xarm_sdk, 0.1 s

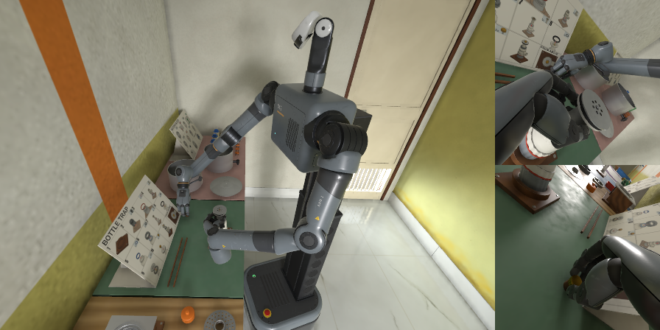R 513 -281 32, 0 0 -100, 26 97 0, 13, tips 17 33 123, 25 63 125, 6 61 124, -13 40 63. L 371 -75 164, -63 -76 -17, -78 60 20, 12, tips 16 -25 123, 25 -65 124, 6 -44 73, -13 -40 64. Base. Camera 501 663 930, -28 -79 -54, -95 30 4
right.set_servo_cartesian([513.2, -281.3, 31.5, -180.0, -0.1, 165.0])
right.set_gripper_position(116)
right.move_thumb(16.7, 32.6, 122.7)
right.move_index(25.0, 63.0, 124.5)
right.move_middle(5.6, 61.4, 123.6)
right.move_ring(-13.2, 40.4, 62.7)
left.set_servo_cartesian([370.8, -74.5, 163.8, 130.0, -75.1, -78.6])
left.set_gripper_position(110)
left.move_thumb(16.3, -25.3, 123.0)
left.move_index(25.1, -64.7, 124.3)
left.move_middle(5.6, -43.8, 72.9)
left.move_ring(-13.1, -40.2, 64.5)
base.move(0.0, 0.0, 0.0)

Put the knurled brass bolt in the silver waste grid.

right.set_servo_cartesian([513.4, -281.0, 33.7, -180.0, 0.0, 165.0])
right.set_gripper_position(5)
right.move_thumb(18.9, 49.4, 116.9)
right.move_index(23.9, 51.9, 121.0)
right.move_middle(5.6, 54.5, 120.8)
right.move_ring(-13.2, 40.4, 59.7)
left.set_servo_cartesian([371.0, -74.2, 163.7, 130.1, -75.1, -78.6])
left.set_gripper_position(0)
left.move_thumb(20.5, -54.0, 112.5)
left.move_index(23.2, -37.9, 112.2)
left.move_middle(5.6, -43.8, 70.0)
left.move_ring(-13.1, -40.2, 61.6)
base.move(0.0, -0.2, 0.0)
